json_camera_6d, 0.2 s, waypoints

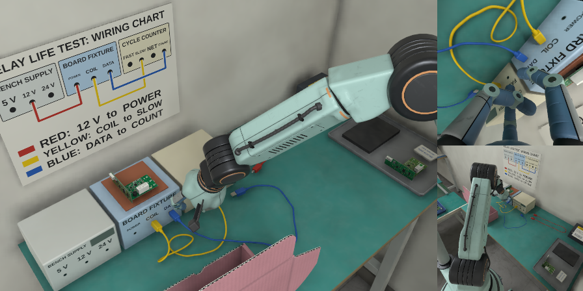R -60 134 1029, -30 43 85, -67 -73 14, 31, tips 0 28 103, 19 11 146, -18 10 147. Base. Camera 1681, 0 -74 -67
{"arm": {"position": [-0.060, 0.134, 1.029], "rotation": [-0.682, 0.529, -0.505, -0.670, -0.730, 0.139], "gripper": 0.031, "thumb": [0.000, 0.028, 0.103], "index": [0.019, 0.011, 0.146], "middle": [-0.018, 0.010, 0.147]}, "base": [0.000, 0.000, 0.000]}

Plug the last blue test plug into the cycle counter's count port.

{"arm": {"position": [-0.013, 0.118, 1.035], "rotation": [-0.513, 0.636, -0.577, -0.824, -0.554, 0.122], "gripper": 0.031, "thumb": [0.000, 0.028, 0.103], "index": [0.018, 0.010, 0.146], "middle": [-0.018, 0.011, 0.147]}, "base": [0.000, 0.000, 0.000]}
